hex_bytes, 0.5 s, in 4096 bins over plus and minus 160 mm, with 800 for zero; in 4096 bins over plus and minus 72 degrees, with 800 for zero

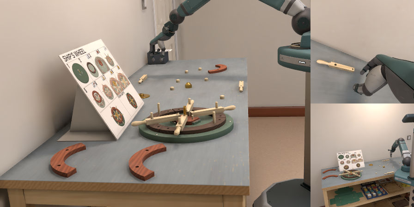R -12 319 2119, -5 100 -7, -80 0 59, 20, tips 15 23 124, 15 71 125, 7 44 74. Base. Camera 417, -2 25 97, 100 7 0

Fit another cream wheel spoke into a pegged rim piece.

A929EF9E18057FF7A1CBC800800800800800800800800800800800800
